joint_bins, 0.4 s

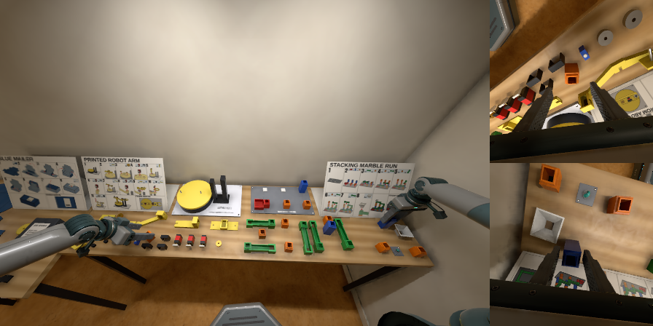R joints 38 71 -62 61 86 -64 -13, 478 -733 63, 0 0 -100, 0 100 0, 48. L joints 25 75 -61 111 58 -39 9, 486 425 82, 36 -22 -91, 54 84 0, 77. Torso joints 882. Base. Camera 137 -6 812, 72 -5 -69, -6 -100 0

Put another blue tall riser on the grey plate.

128 127 128 125 129 127 126 96 128 128 128 128 128 128 128 154 128 128 128 128
